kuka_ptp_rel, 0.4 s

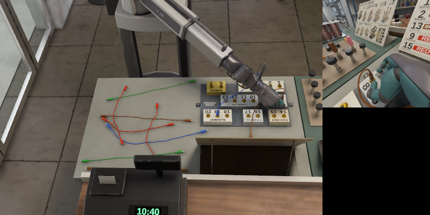R joints -52 73 196 37 -32 12, 456 685 46, -41 53 -74, 85 52 -10, 12, tips 18 26 104, 17 69 105, 6 35 85, -9 31 79, -18 32 66. Torso joints 696. Base. Camera 1724 431 1484, -63 -15 -76, -13 99 -9

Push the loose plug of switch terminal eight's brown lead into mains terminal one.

PTP_REL {A1 0.95, A2 5.09, A3 -28.0, A4 -1.39, A5 -0.86, A6 -6.14}
GRIP(12.1)
SET_middle({middle_x -0.1, middle_y 0.9, middle_z 2.1})
SET_ring({ring_x 0.3, ring_y 0.3, ring_z -1.6})
SET_little({little_x 0.1, little_y -0.1, little_z 2.1})
